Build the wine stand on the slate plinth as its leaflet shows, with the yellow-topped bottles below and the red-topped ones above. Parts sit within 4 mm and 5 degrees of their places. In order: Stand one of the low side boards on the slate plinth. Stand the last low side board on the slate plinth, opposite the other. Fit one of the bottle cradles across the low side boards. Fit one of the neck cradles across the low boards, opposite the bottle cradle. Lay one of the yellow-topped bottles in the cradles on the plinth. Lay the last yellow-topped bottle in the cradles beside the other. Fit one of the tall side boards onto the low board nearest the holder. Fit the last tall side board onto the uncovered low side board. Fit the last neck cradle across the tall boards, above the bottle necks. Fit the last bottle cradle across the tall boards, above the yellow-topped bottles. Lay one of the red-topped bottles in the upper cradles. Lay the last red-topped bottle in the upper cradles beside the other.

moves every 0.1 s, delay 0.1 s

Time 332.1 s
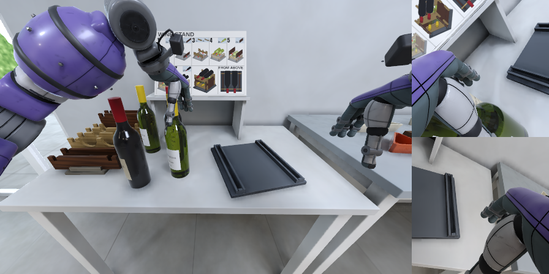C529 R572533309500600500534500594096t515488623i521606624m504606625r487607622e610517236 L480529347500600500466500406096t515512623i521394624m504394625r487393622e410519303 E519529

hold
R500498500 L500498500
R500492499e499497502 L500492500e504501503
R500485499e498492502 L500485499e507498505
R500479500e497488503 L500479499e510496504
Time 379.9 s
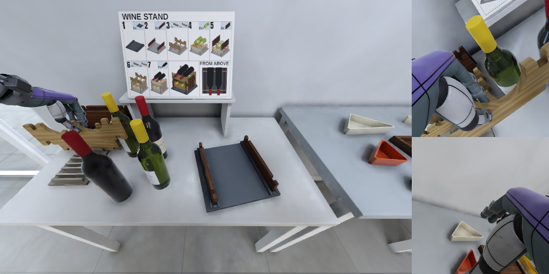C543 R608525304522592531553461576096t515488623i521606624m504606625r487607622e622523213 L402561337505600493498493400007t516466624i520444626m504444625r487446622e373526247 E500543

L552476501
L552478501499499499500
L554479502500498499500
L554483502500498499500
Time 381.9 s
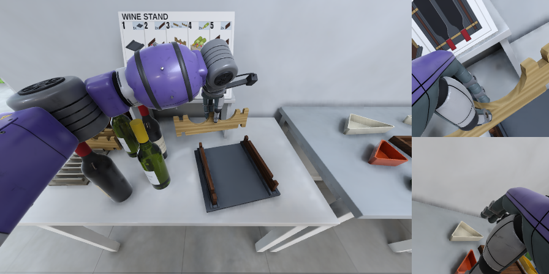C543 R608525304522592531553461576096t515488623i521606624m504606625r487607622e622523213 L507567354502600495511495401007t515466624i521444626m504444626r487446622e441529304 E500543

L531540511503499501500
L520536507
L509528504502500500500
L502516502
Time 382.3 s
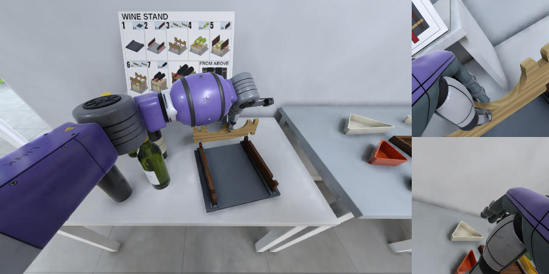C543 R608525304522592531553461576096t515488623i521606624m504606625r487607622e622523213 L522584359500600499512499401007t515466624i521444626m504444626r487446622e456536303 E500543

hold
hold
L500500500
Lt502483494i499512495m500504497r500503499
L499502501501501500500
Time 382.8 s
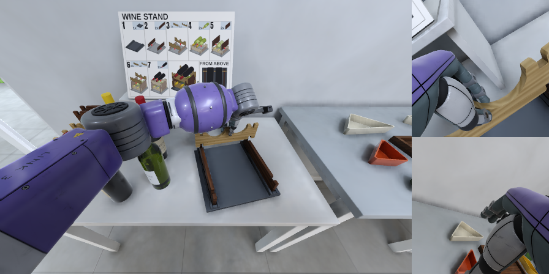C543 R608525304522592532553461576096t515488623i521606624m504606625r487607622e622523213 L523588360500600500512500401007t515466624i521444626m504444626r487446622e457539303 E500543

L499504502
L499505502501501500500
L500505501
L500506500
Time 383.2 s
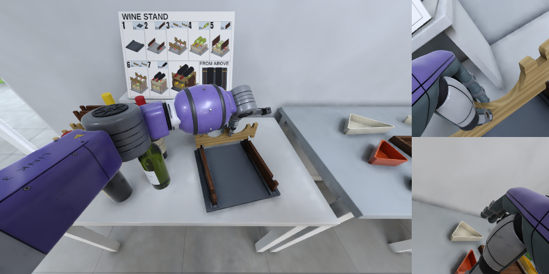C543 R608525304522592532553461576096t515488623i521606624m504606625r487607622e622523213 L523590360500600501511501401007t516466625i521444626m504445624r487447622e456540303 E500543

L500508500
L500508500
L500508500
L500508500
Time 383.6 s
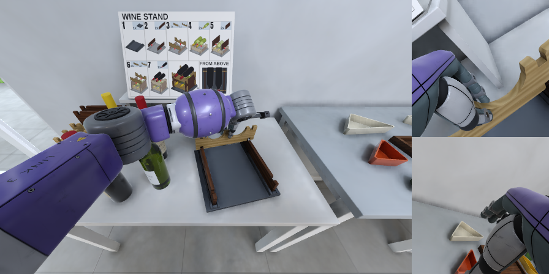C543 R608525304522592532553461576096t515488623i521606624m504606625r487607622e622523213 L523593361500600502511502401007t516466624i521444626m504445624r487447622e456541303 E500543

L500509500
L500509500
L500509500
L500509500
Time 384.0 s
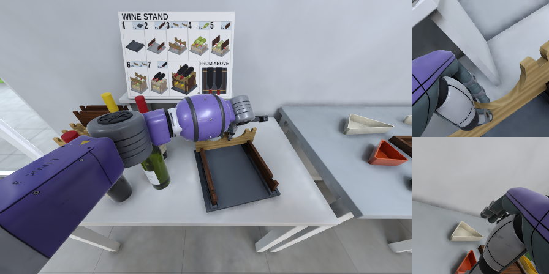C543 R608525304522592532553461576096t515488623i521606624m504606625r487607622e622523213 L523596361500600501511501401007t516466625i521444626m504445624r487447622e457544302 E500543

L500508500
L500505499
hold
hold
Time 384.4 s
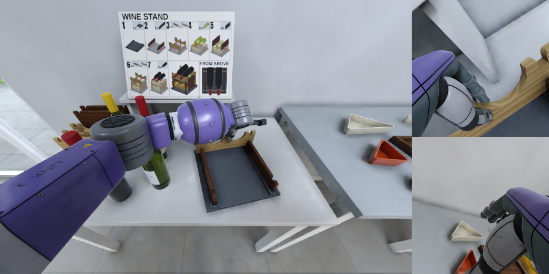C543 R608525304522592532553461576096t515488623i521606624m504606625r487607622e622523213 L523599361501600502511502401007t516466625i521444626m504445624r487447622e457545302 E500543

hold
L500501500t500491497i500506498m500502499r500501500
Lt500501500i500501500m500501500r500501500
L500500500i500499500m500499500r500499500
Lt500501500i500498500m500498500r500498500
L500499500t500501500i500498500m500497500r500497500
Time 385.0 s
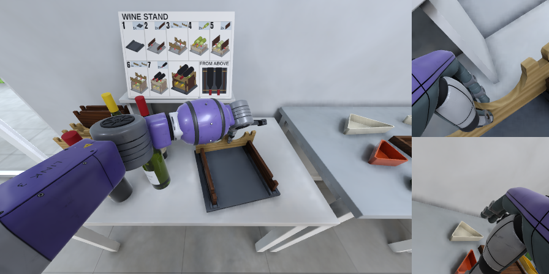C543 R608525304522592532553461576096t515488623i521606624m504606625r487607622e622523213 L523599360500600502511502401010t516468625i521443626m504444624r487446622e457545302 E500543

L500497500t500502500i500497500m500497500r500497500
L500489500t500507500i500490500m500491501r501492499
L500481500t499506500m500491501r501492499
L500471500i500493499r500490500
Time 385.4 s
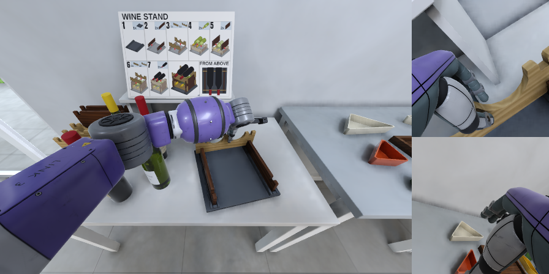C543 R608525304522592532553461576096t515488623i521606624m504606625r487607622e622523213 L523598360500600502511502401017t516471625i521438626m504439625r487441622e457544302 E500543

L498463500t499499500i500500499m500499500r500495501
L492455499t500499500i500500499m500499500r500497500e491475505
L485450497499500501500r500499500e484472504
L476452493499501502500e477474503
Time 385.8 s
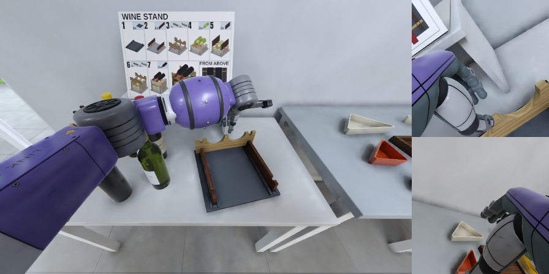C543 R608525304522592532553461576096t515488623i521606624m504606625r487607622e622523213 L521581360500600502511502401026t515474625i521433625m504433625r487432621e454537303 E500543

L469456491499501503500e471478501
L462462489e465481499
L457465487499500502500e460483496
L455470486499500502500e458486493
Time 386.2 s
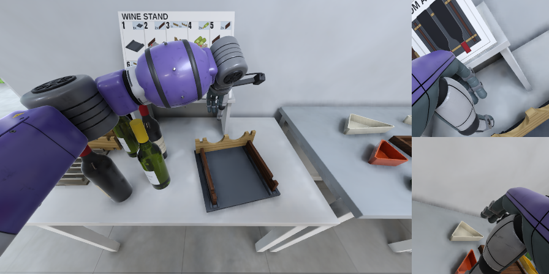C543 R608525304522592532553461576096t515488623i521606624m504606625r487607622e622523213 L507563356497600501510501401026t515474625i521432625m504432625r487432622e443528304 E500543

L454473485
L452475484499500501500
L451477483
L450479483
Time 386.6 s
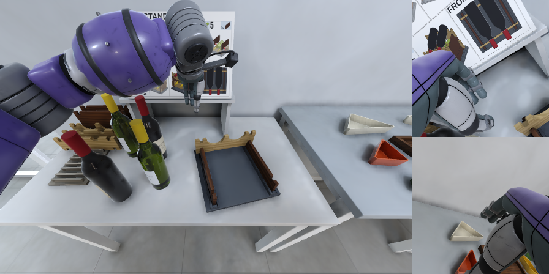C543 R608525304522592532553461576096t515488623i521606624m504606625r487607622e622523213 L488552350496600501510501400026t515474625i521432625m504432625r487432622e425523301 E500543

L449481483500501500500e455492477
L448485483
L446488484
L446494486499501499500
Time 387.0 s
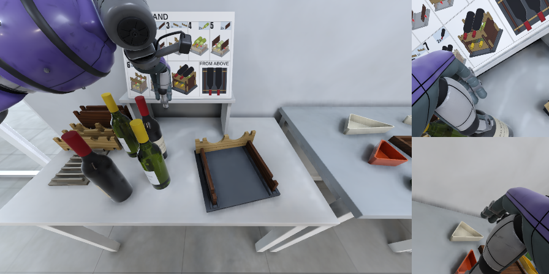C543 R608525304522592532553461576096t515488623i521606624m504606625r487607622e622523213 L467544343496600501509502400026t515474625i521432625m504432625r487432622e406521292 E500543

L445498489
L445504491500501499500
L444508492
L445513494500501500500e469507457
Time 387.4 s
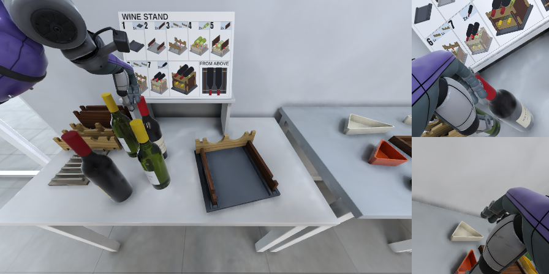C543 R608525304522592532553461576096t515488623i521606624m504606625r487607622e622523213 L447544339498600501508501400026t515474625i521432625m504432625r487432622e390523277 E500543

L447515496e475504459
L448519498499501500500e479505461
L449522500500502500500e484505464
L449526501500502499500
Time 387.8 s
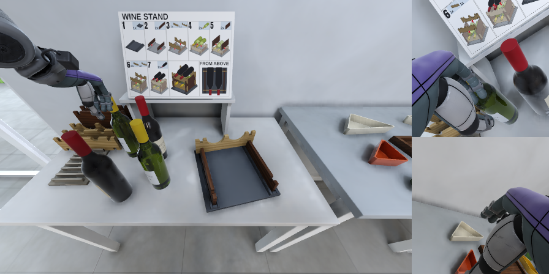C543 R608525304522592532553461576096t515488623i521606624m504606625r487607622e622523213 L422551338498600501506501400026t515474625i521432625m504432625r487432622e378526260 E500543

L449526502
L450528502499501499500
L451528503
L451529504500501500500
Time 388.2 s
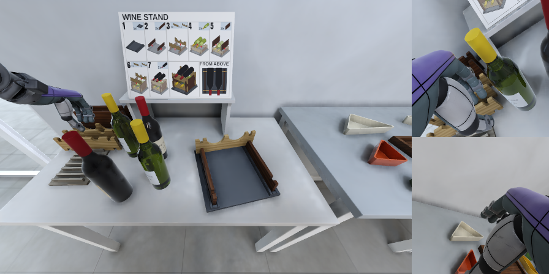C543 R608525304522592532553461576096t515488623i521606624m504606625r487607622e622523213 L401562339499600500503500400026t515474625i521432625m504432625r487432622e373528247 E500543

L451528503500502500500
L450528503
L451528503500501499500
L451527503500501500500
